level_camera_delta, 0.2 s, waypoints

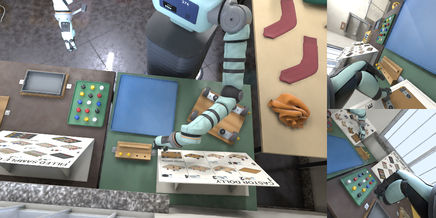R -334 853 565, 0 99 -17, 6 -17 -98, 0, tips 9 36 102, 19 38 104, 2 42 106. L 45 967 152, -5 95 -32, 99 0 -17, 14, tips 13 -21 104, 13 -57 106, 5 -37 62. Base. Camera 1065, 6 94 32, 100 -6 0

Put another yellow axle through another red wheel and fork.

R500500500500500500500t500500500i500499500m501499499 L448501493481519505501t500500500i500501500m500500500 B500500500
